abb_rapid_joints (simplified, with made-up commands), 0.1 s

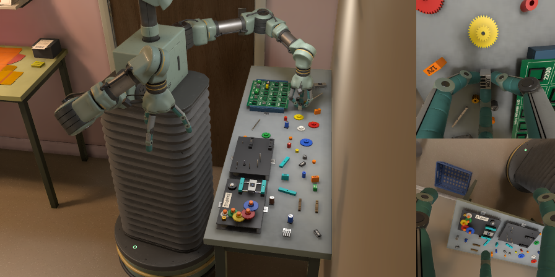R joints 170 77 -132 113 -135 164 53, 285 -444 321, 0 0 -100, 0 100 0, 142, tips 0 -82 147, 71 41 147, -71 41 147. L joints 92 46 -103 86 -116 94 -131, 548 305 28, 0 0 -100, -80 -60 0, 16, tips 0 16 147, 13 -9 147, -14 -8 146. Torso joints 342. Base. Camera 905 -1489 1164, -33 74 -59, 92 38 -4
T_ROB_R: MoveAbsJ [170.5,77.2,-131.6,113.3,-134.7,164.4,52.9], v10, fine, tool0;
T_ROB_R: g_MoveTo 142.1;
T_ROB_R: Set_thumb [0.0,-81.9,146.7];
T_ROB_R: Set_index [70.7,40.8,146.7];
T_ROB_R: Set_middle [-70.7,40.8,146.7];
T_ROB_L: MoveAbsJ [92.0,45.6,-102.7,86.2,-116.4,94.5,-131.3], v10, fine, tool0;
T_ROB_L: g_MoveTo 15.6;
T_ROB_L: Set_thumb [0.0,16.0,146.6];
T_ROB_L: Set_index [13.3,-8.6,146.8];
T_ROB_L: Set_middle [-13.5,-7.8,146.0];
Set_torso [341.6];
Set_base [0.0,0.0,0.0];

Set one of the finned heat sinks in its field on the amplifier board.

T_ROB_R: Set_thumb [0.0,-81.8,146.7];
T_ROB_L: MoveAbsJ [94.0,45.7,-102.9,86.3,-115.8,96.3,-132.3], v100, fine, tool0;
T_ROB_L: g_MoveTo 0.4;
T_ROB_L: Set_thumb [0.0,11.7,144.9];
T_ROB_L: Set_index [9.0,-4.3,144.7];
T_ROB_L: Set_middle [-10.0,-6.1,144.4];
Set_base [-0.1,0.0,0.0];
